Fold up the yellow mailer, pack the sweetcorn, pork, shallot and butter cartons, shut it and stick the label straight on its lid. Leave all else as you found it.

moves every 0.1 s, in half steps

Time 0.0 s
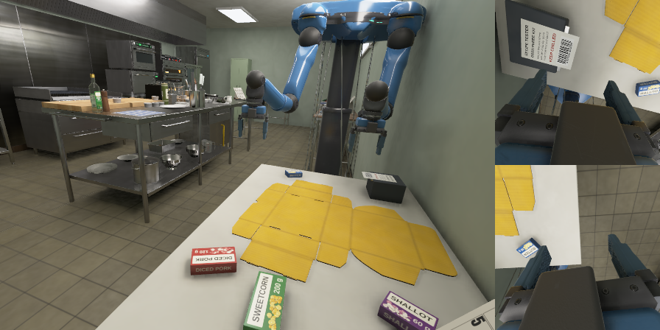C519 R512555507500600500402500522094e557521568 L623559483500600500402500522094e666523546

hold
B500499500
B499497502
B498494503
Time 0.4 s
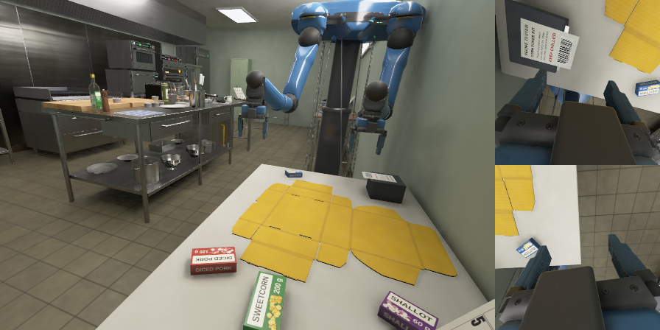C519 R512555506500600500402500521094e557521568 L623559483500600500402500521094e666523546

B497491504
B496488506
B496484508
B495481509
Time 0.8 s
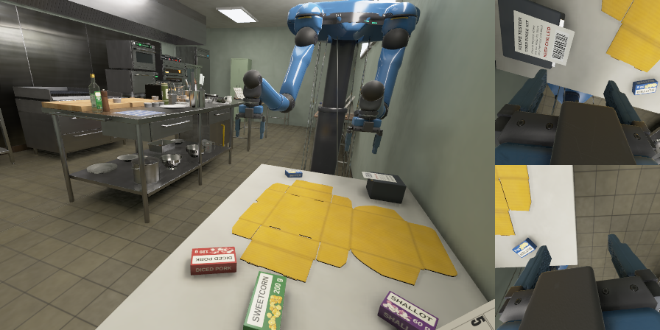C519 R508555507500600500402500519094e553521569 L620559486500600500402500519094e662523550

B494479511
B493477512
B492473513
B491471515
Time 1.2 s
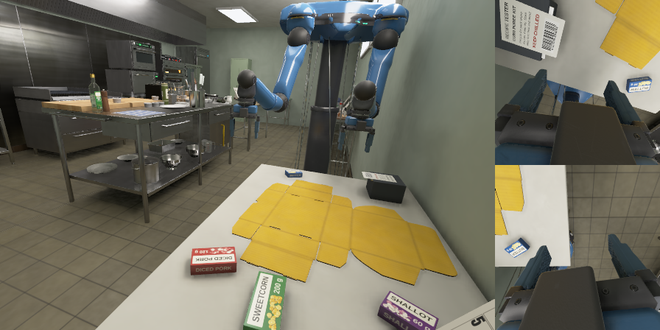C519 R502555507500600500401500515094e545521571 L614559491500600500401500515094e654523556

B491468516
B491466517
B490463518
B489462519
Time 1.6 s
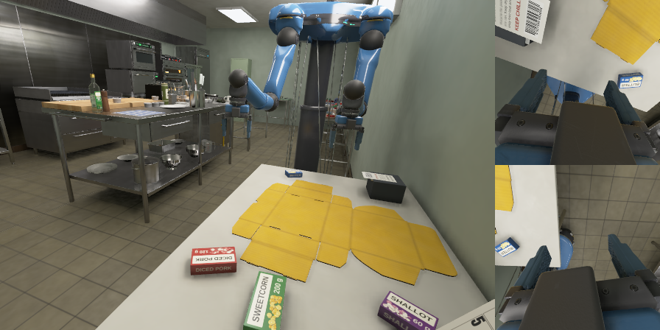C519 R493555508500600500400500510094e533521573 L606559497500600500401500510094e643523564

B489460521
B488458522
B487455522
B487454522
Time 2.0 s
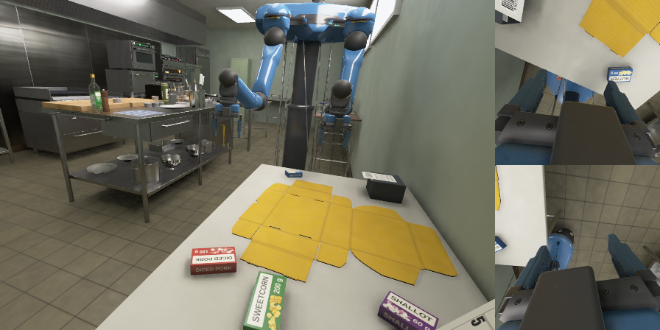C519 R483555507500600500400500503094e518521575 L596559504500600500400500503094e629523573

R498500500 B487453524
B487452524
B487450525
B487450525
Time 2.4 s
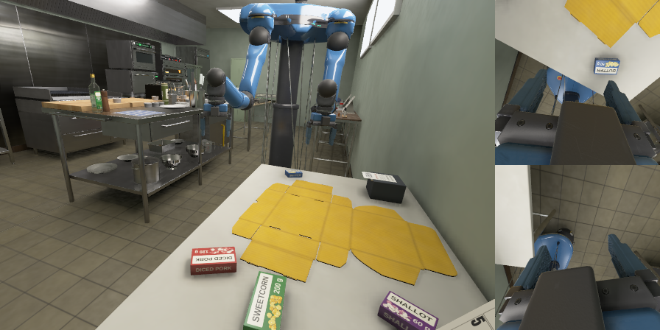C519 R471555506500600500400500495094e501521576 L584559511500600500400500496094e612523583

B486449526
B485449526
B485448526
B486447526
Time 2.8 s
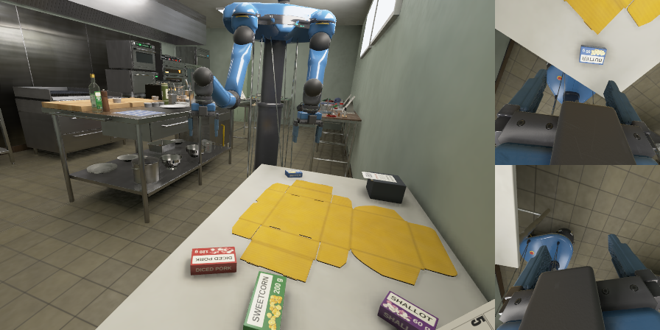C519 R459555504500600500401500487094e483521576 L571559518500600500401500488094e593523591

B486448526
B486448526
B486449526
B486449526
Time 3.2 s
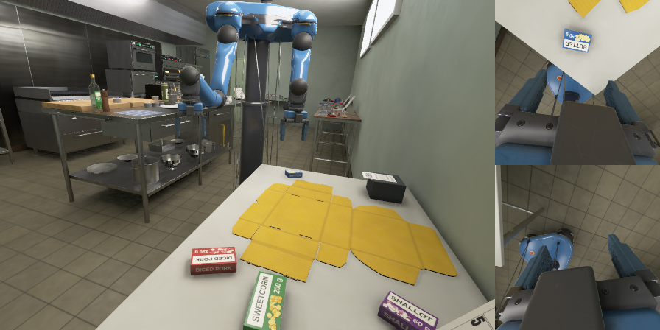C519 R446555500500600500402500479094e465521574 L557559524500600500402500479094e573523598

B486450525
B486451524
B486452524
R500500500 B487453524
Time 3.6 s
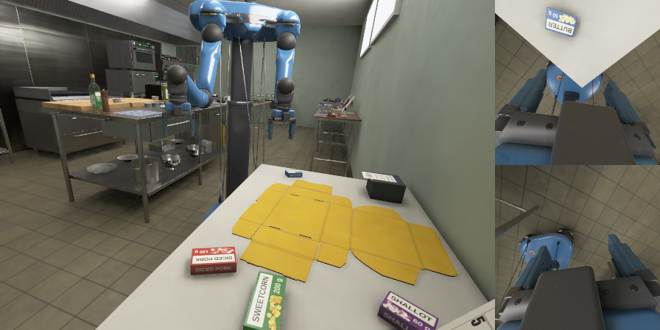C519 R435555496500600500404500472094e448521571 L544559528500600500404500472094e554523604

B488455523
B488456522
B488458521
B489460520
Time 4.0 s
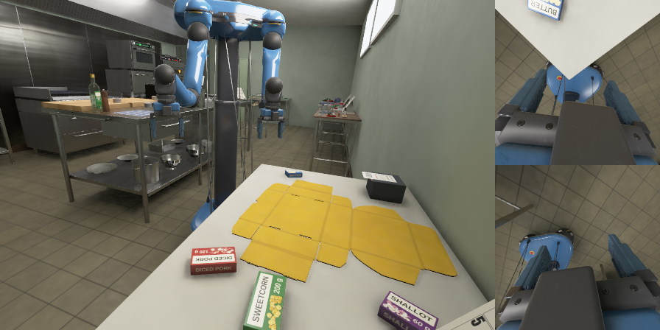C519 R425555491500600500406500466094e432521567 L532559531500600500406500466094e536523607

B489463519
B490464518
B491466517
B491469515
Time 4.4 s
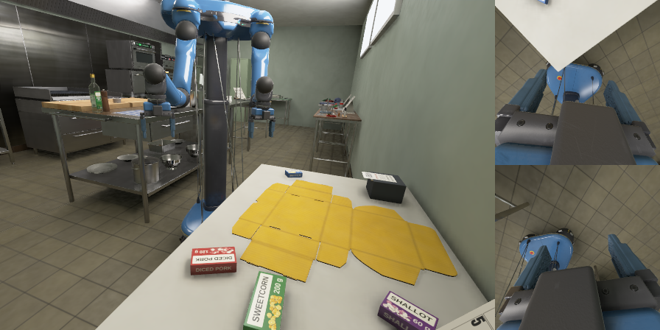C519 R418555487500600500408500460094e420521563 L522559533500600500408500461094e521523609

B491472514
B493474513
B494477512
B494480510
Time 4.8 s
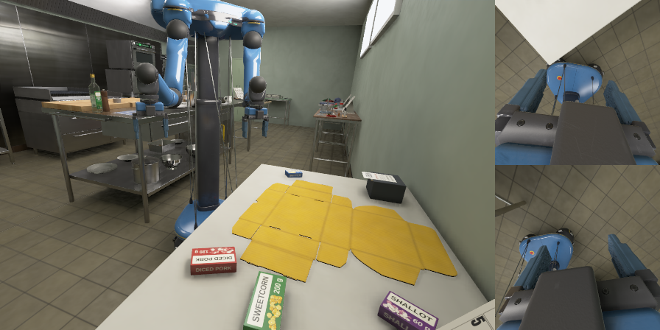C519 R412555484500600500410500457094e412521560 L514559533500600500410500457094e511523610

B494483509
B496485507
B497488506
B497491504
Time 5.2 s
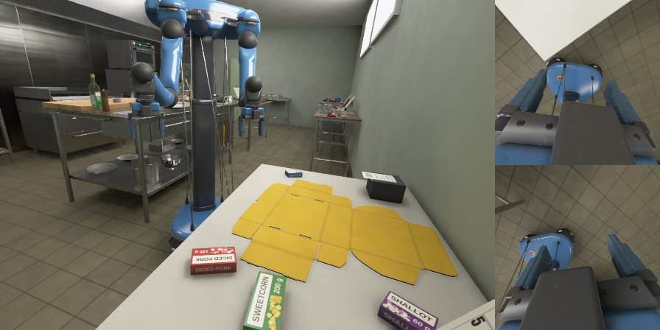C519 R410555482500600500411500455094e407521558 L511559534500600500411500455094e505523610

B498495503
hold
B501499501
B503497502
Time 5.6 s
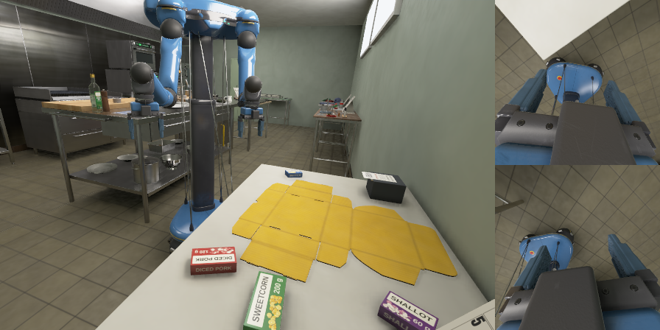C519 R410555482500600500411500455094e406521558 L510559534500600500411500455094e503523610

B506494505
B508491507
B511489509
B513487511
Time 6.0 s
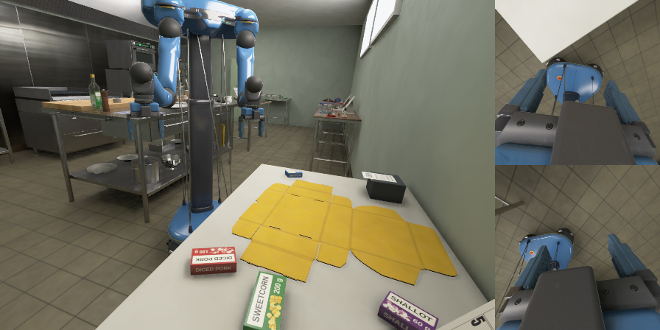C519 R411555475500600500412500452094e406521552 L511559530500600500412500452094e502523607

B516485513
B518483515
B520480517
B522478518
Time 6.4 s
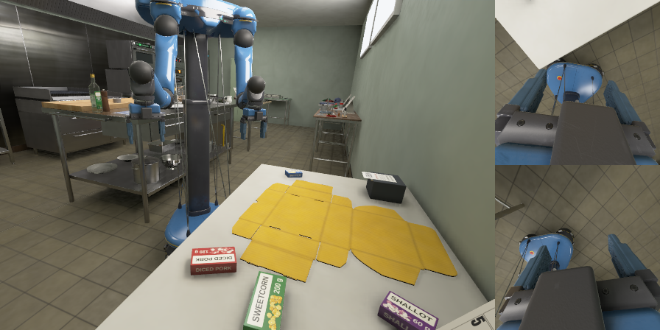C519 R417555463500600500415500448094e407521540 L513559522500600500414500448094e501523599

B525476520
B527475522
B528473524
B529472525
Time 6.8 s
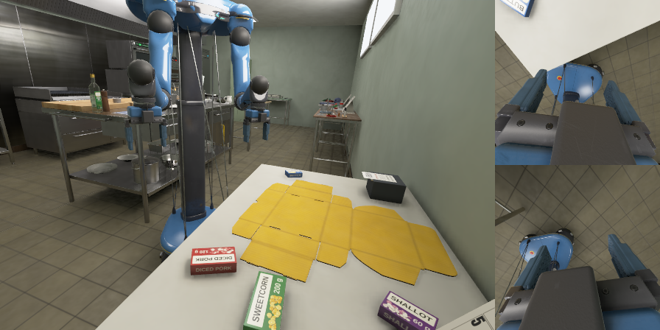C519 R424555445500600500418500442094e409521522 L517559511500600500418500442094e499523587

B531470526
B533469527
B534467528
B535466529
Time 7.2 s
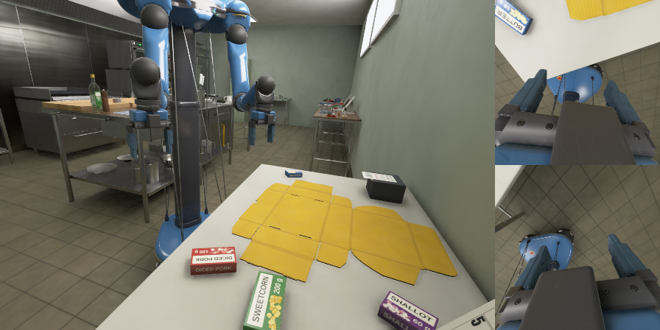C519 R436555425500600500424500436094e414521501 L522559498500600500424500436094e498523573

B536466529
B537466530
B537465531
B537464531
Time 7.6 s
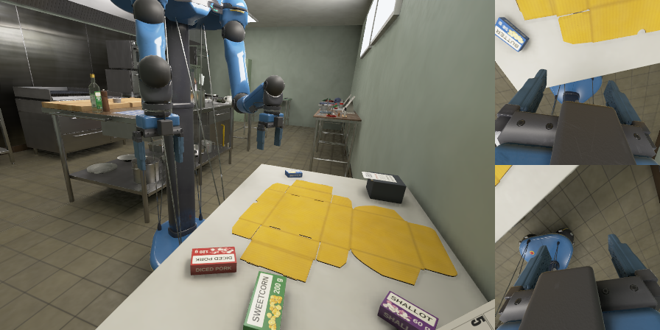C519 R450555403500600500430500429094e422521477 L529559485500600500430500429094e498523557

B537465531
B537465531
B537465530
B537465530
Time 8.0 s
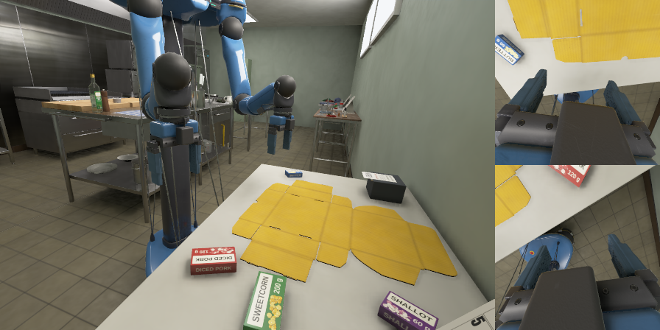C519 R467555383500600500437500422094e431521453 L538559471500600500437500422094e500523540

B536466530
B535466529
B534467528
B533469527
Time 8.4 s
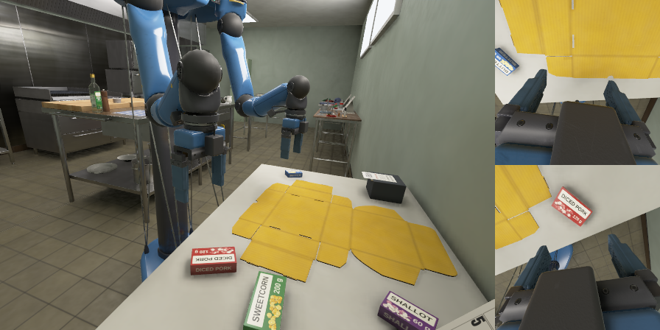C519 R484555365500600500444500417094e443521432 L547559460500600500444500417094e503523525

B532470526
B530471525
B528472524
B527474522
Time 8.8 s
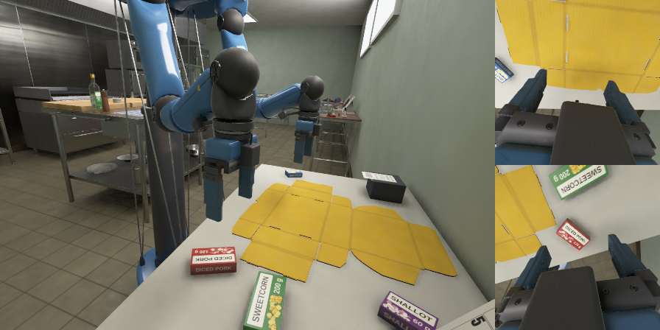C519 R501555352500600500451500413094e454521415 L556559451500600500451500413094e507523512

L498498502 B525476521
B523478519
B521480518
B518482516
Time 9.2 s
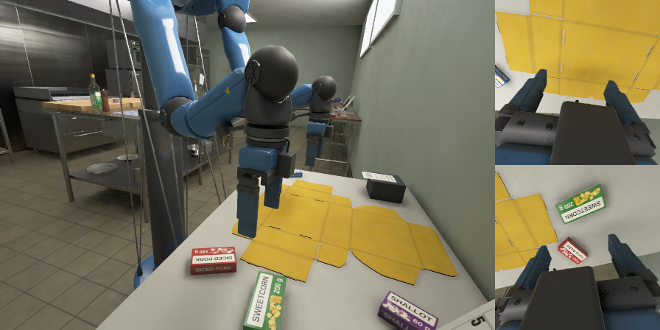C519 R514555342500600500456500410094e464521402 L563559444500600500456500410094e511523502

B516484514
B514486511
B511489509
B509491507
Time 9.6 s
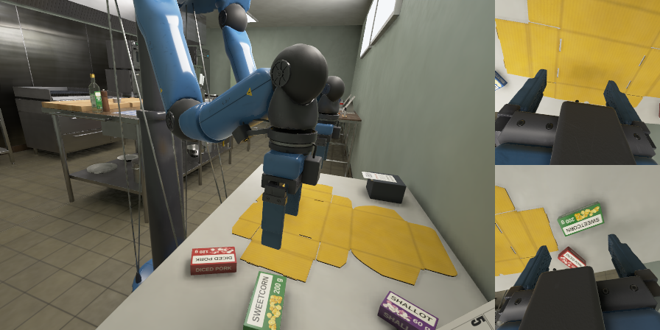C519 R521555337500600500459500409094e470521394 L567559441500600500459500409094e513523496

B506494505
B504496504
hold
hold
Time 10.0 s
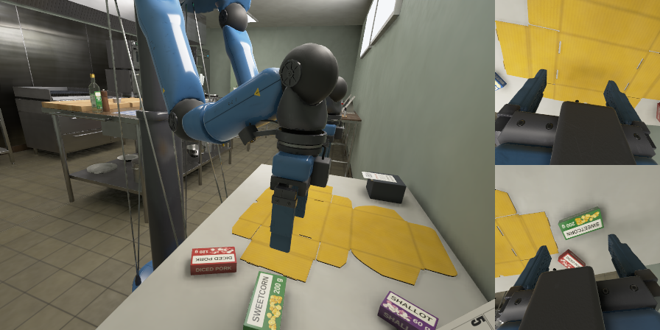C519 R523555336500600500460500408094e472521392 L568559440500600500460500408094e514523495

R503502506500500500466 L503504504500500500466
R522522525 L527530518498500500500
R544546545502500500500 L554560533496500501500
R554554558504500497500 L566572542496500503500
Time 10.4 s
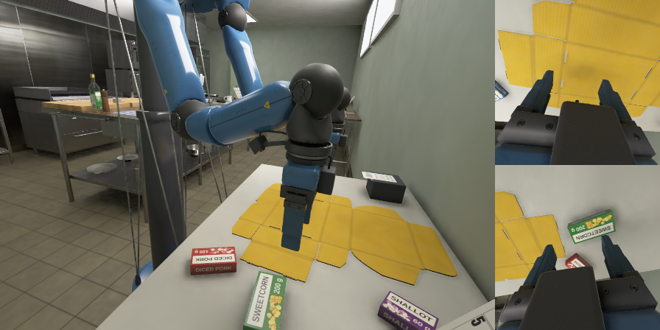C519 R530562343500600501460501408067e473522395 L576568445499600499460498408067e516523497

R557554559 L568572543496502503500
R554554558502500500500 L566572544494502501500
R552554556504500497500 L564570540
R552552556 L564570540496500499500
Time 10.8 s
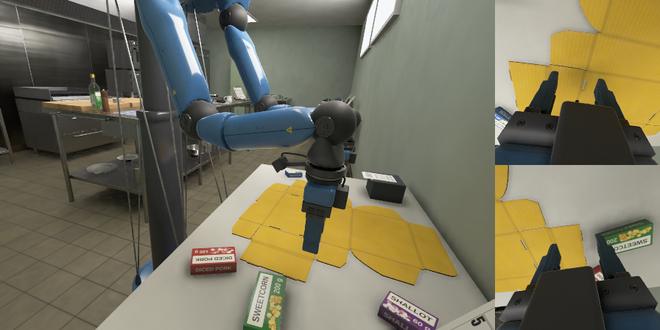C519 R542574356501600503460503409060e476523400 L590585454497600495459495409060e523521499

R552552556502502498500 L559564539496500501500
R554554556504502497500 L539538524
R556554555504500497500 L515510508
R554552556 L502500500
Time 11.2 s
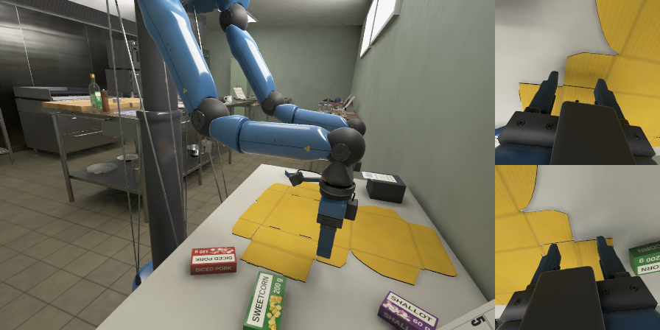C519 R554586368502600505459505409060e481521403 L597592459497600494459493409060e530518499

R549548551502500498500 L498498500500500498500
R528528532
R510506511502500498500
hold
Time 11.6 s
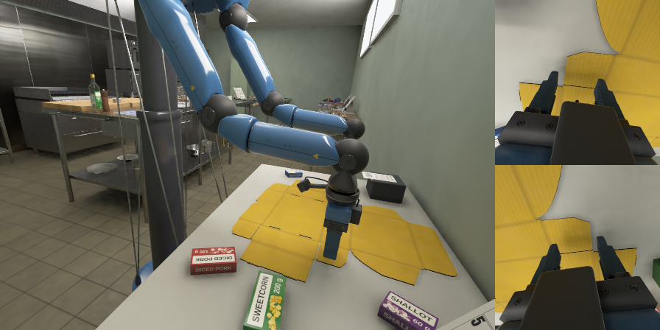C519 R559592374503600506459507409060e486519404 L597592459497600494459493409060e529518500

hold
hold
R498500500
R498512500 L500512500
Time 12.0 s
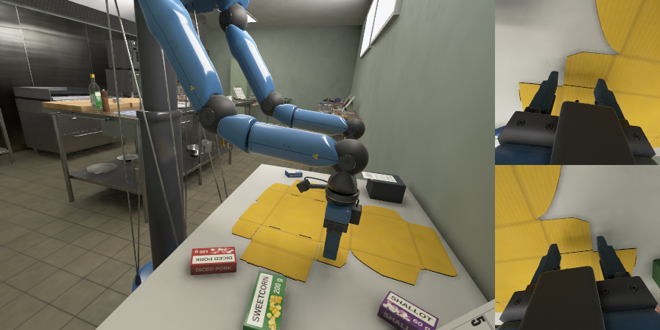C519 R559592374503600506459507409060e486519404 L597592459497600494459493409060e529518500

R500532500 L500532500
R500538500 L500538500
R500530500 L500530500
R500518500 L500518500
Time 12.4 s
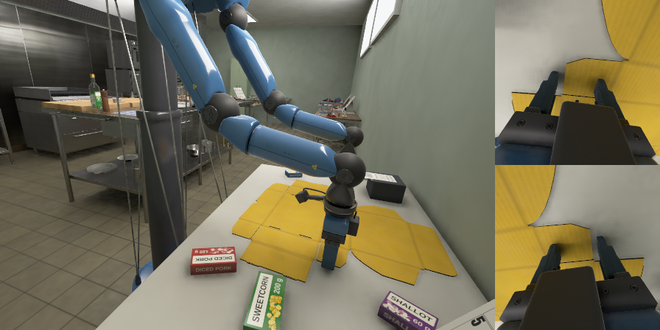C519 R559599374503600506459507409060e488518403 L597599459497600494459493409060e531517499

hold
L500506500
hold
hold
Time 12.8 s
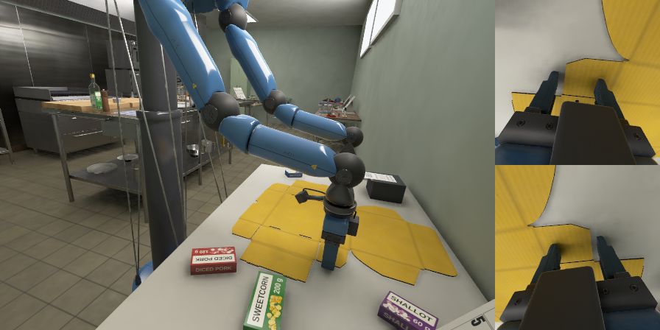C519 R559599374503600506459507409060e488517403 L597599459498600494459494409060e532516498

R501504504 L497504496
R503502508 L496504490
R506502513 L493504485
R507502517 L490502479
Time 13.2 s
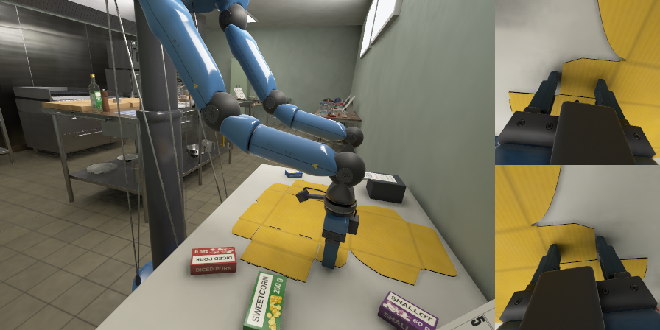C519 R560599376503600506459506409060e489518404 L596599457498600495459494409061e532516498

R506496511 L493498485
R503488506 L497490492
R504476510 L494476491
R504466513 L494466489
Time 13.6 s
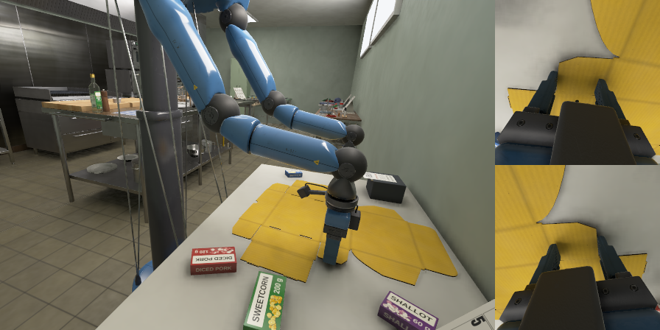C519 R560596376502600505459506409062e488518404 L596596456498600495459495409062e530517498

R505460519 L491460483
R508458525 L488456478
R514458532 L485458468
R514464534 L484464466
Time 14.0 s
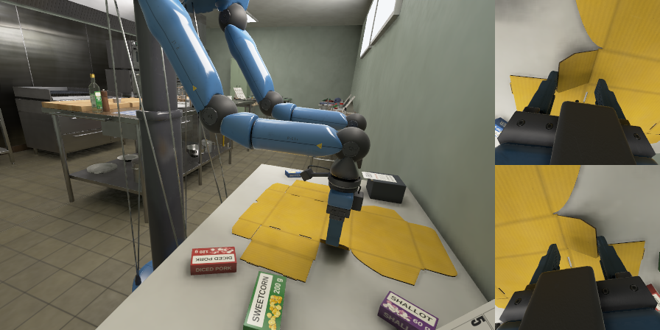C519 R562585381503600505459505409061e487519407 L594586452498600495459495409061e528518497

R507484515 L491484485
R494506491 L504504510
R487518474 L513518526
R484524466 L516524534
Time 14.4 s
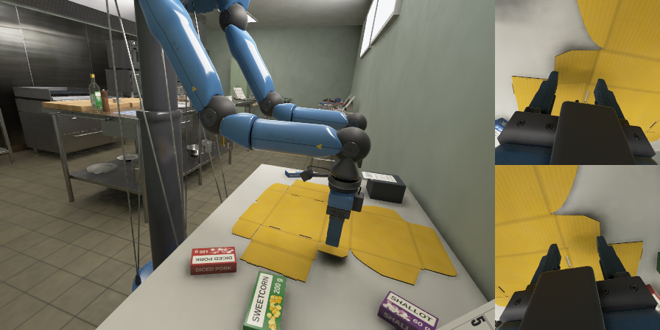C519 R561587378503600506459507409060e486520406 L595587454497600494459494409060e528518498

R487530470 L511530531
R491534481 L508534521
R495536493 L503536508
R500534502 L499534496
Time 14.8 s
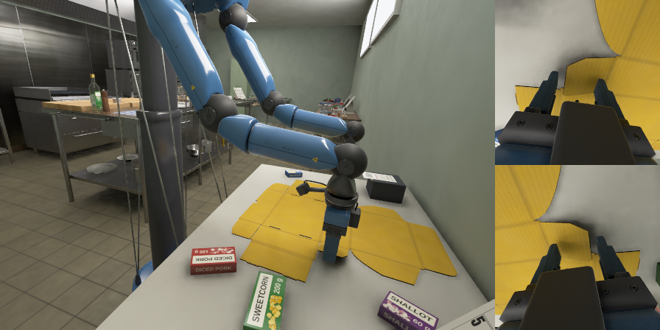C519 R559595375503600507459507409060e487519404 L597595458497600494459493409060e530517499

R508518513 L494520487
R512498520 L490500479
R510478523 L488478478
R509464527 L488462476
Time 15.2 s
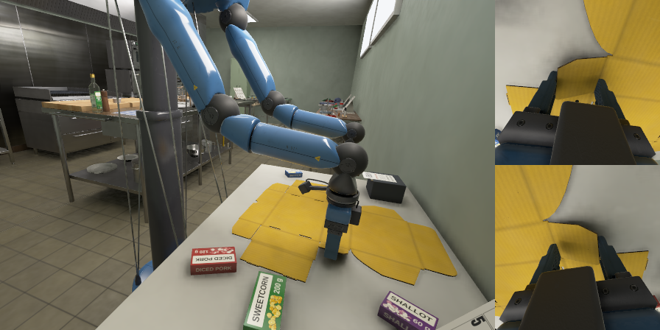C519 R561593378503600506459506409061e488518405 L595593454498600494459494409061e530517497

R512462535 L483462468
R515468540 L480468463
R519474541 L481474459
R521478543 L481478457
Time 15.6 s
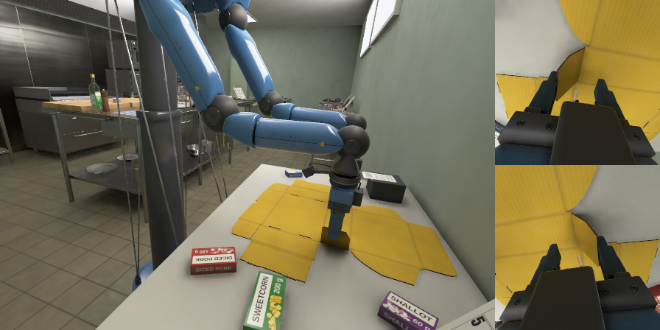C519 R565586387503600506459507409060e488519408 L591586446498600494459494409060e528517495

R520484547 L480484453
R520494547 L478492453
R517520542 L481518459
R516544534 L485544468
